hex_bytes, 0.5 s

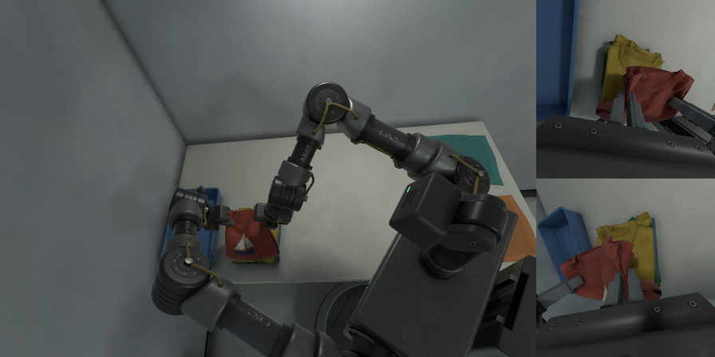R -138 898 426, -36 91 19, 93 38 -2, 10. L -264 897 429, 34 93 17, 94 -34 -2, 6. Base. Camera 1074, -12 83 55, 99 14 0

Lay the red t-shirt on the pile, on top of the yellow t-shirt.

90F8AE9DE80B7707FEEE491176C9F2836780819F27800800800
